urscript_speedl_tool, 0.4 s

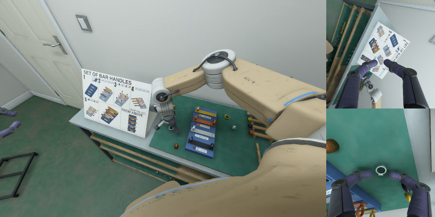R 48 582 365, 18 97 14, -64 0 77, 36, tips 0 -26 130, 0 26 130. L -437 281 202, 22 67 71, -34 -64 70, 14, tips 0 16 146, 0 -15 147. Base. Head -26 49. Camera 1411, 0 75 66, 100 0 0

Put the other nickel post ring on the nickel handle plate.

speedl(in_tool([0.000, -0.001, 0.008, 0.00, 0.00, -0.02]), a=5) # right
rq_move(183) # right
set_thumb([0.000, 0.000, 0.000]) # right
set_index([0.000, 0.000, 0.000]) # right
speedl(in_tool([0.000, 0.000, 0.000, 0.00, 0.00, 0.00]), a=5) # left
rq_move(227) # left
set_thumb([0.000, 0.000, 0.000]) # left
set_index([0.000, 0.000, 0.000]) # left
set_base([0.000, 0.000, 0.000])
set_head([0.00, 0.00])
